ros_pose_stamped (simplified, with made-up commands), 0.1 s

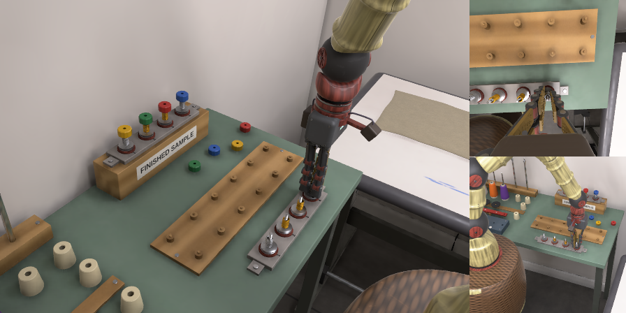R 367 -330 45, 0 0 -100, 2 -100 0, 12. Camera 147 349 623, 42 -68 -60, -82 -57 7
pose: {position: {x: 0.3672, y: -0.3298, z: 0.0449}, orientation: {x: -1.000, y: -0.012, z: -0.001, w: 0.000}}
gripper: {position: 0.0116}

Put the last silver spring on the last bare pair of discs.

pose: {position: {x: 0.3672, y: -0.3298, z: 0.0442}, orientation: {x: -1.000, y: -0.012, z: -0.001, w: 0.001}}
gripper: {position: 0.0257}
